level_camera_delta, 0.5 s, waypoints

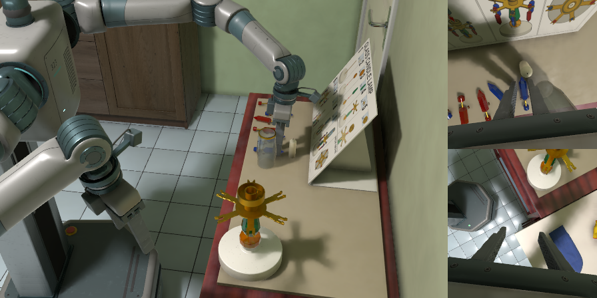R -191 742 664, 14 98 15, 69 1 -72, 75. L 137 957 1184, -8 100 -6, -17 -7 -98, 26. Camera 988, -1 63 78, 100 2 0

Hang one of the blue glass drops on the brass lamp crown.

R500500500499500499500 L500500500500501500492
